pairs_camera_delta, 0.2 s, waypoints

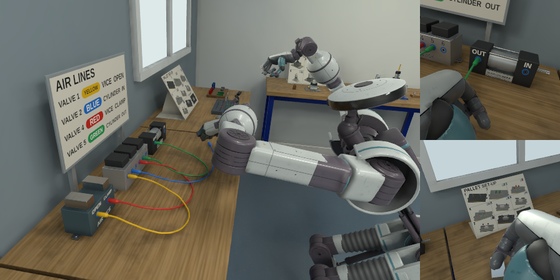R 311 -344 1574, -49 87 -6, -67 -34 65, 8, tips 24 38 133, 26 78 135, 9 55 93. L -8 -14 1448, -22 45 87, 94 -15 31, 8, tips 24 -38 133, 27 -79 136, 9 -54 93. Base. Camera 657, 5 -91 -41

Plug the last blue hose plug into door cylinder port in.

R: position x=+0 y=+0 z=+0 rotation rx=-0.2 ry=+0.7 rz=+0.2 thumb thumb_x=+0 thumb_y=+0 thumb_z=+0 index index_x=+0 index_y=+0 index_z=+0 middle middle_x=-1 middle_y=+0 middle_z=+0 | L: position x=+14 y=+16 z=+17 rotation rx=-1.1 ry=+3.9 rz=+3.4 grip=-1 thumb thumb_x=+0 thumb_y=+0 thumb_z=+0 index index_x=+1 index_y=+2 index_z=+0 middle middle_x=+0 middle_y=+0 middle_z=-1 | base forward=+0 left=+0 turn_left=+0.0
